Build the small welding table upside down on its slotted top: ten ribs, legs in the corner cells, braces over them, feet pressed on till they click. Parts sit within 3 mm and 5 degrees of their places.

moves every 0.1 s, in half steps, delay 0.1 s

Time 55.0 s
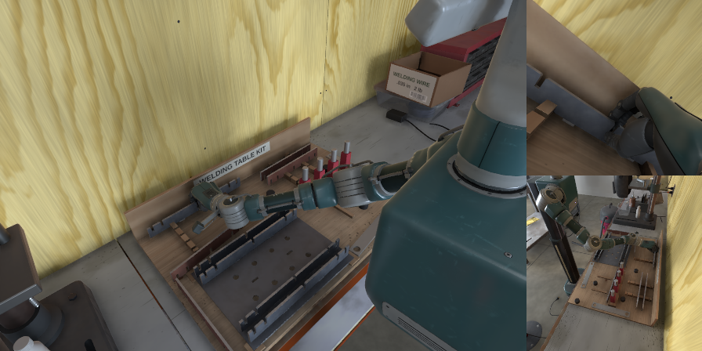C538 R437673442462581545447441561003t515537624i523556625m506556625r490540562l479539557e550629401

R500494500r500500497l500500498
Rr500500497l500500498
R500492500
R499480498r500501498l500501498
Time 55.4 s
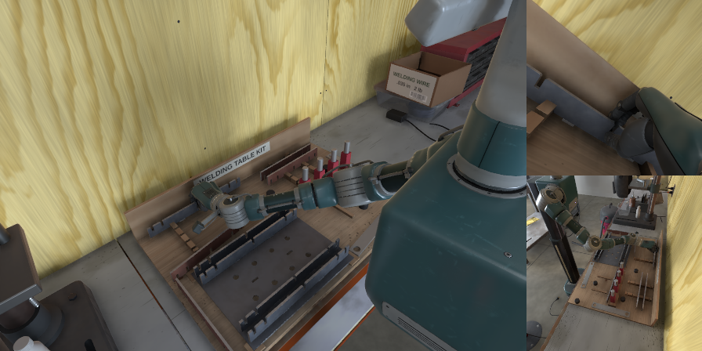C538 R437673442462581545447441561003t515537624i523555625m506556625r491540558l479540553e550629402

R499464498e501486516
R497450499
R499440498r499501499l500501499
R499432498
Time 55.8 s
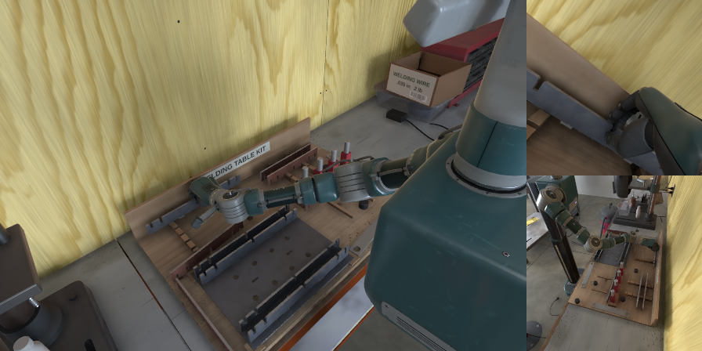C538 R437667442462581545447441561001t515538623i523554625m506555625r491541557l479541552e551627404

R501436497
R501440497t502515495r500502499
R501440494500500500500e501478519
R506430491499498498500e505472526
